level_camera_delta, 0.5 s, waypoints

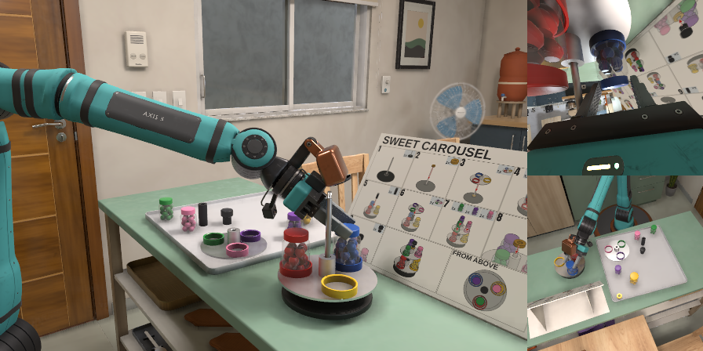R 154 277 758, 78 58 -23, 28 0 96, 53. Camera 400, 0 23 97, 100 0 0

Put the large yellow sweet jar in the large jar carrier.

R460467545500495499500
